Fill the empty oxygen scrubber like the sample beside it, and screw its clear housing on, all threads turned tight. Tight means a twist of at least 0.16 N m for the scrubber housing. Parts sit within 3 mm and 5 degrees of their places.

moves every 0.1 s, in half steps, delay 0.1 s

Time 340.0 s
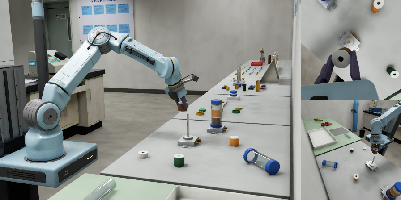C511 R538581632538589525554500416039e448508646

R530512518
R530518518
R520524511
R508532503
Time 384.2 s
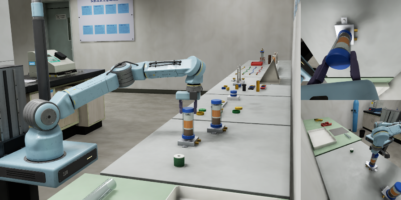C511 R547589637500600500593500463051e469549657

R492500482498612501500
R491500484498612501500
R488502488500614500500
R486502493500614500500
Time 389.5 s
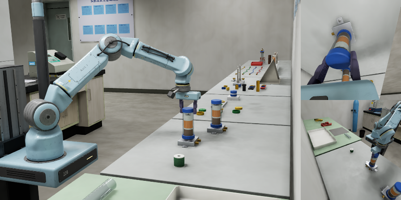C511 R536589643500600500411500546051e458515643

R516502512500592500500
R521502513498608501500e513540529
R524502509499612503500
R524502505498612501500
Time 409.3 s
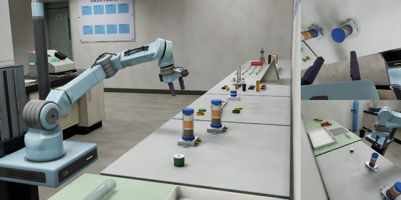C511 R525566631527596507446521419072e447538673

hold
hold
hold
hold
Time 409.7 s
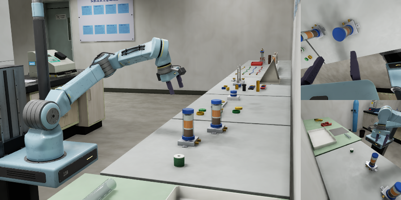C511 R524565631529595507446523419072e446538673

hold
hold
hold
hold
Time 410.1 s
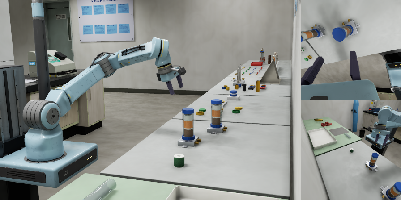C511 R524565631529596507446522419072e446538673

hold
hold
hold
hold
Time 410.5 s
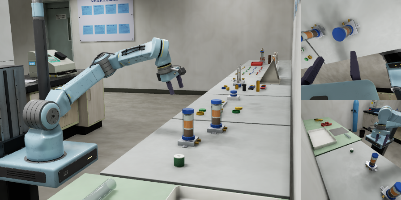C511 R524565631529596507446522419072e446538673

done
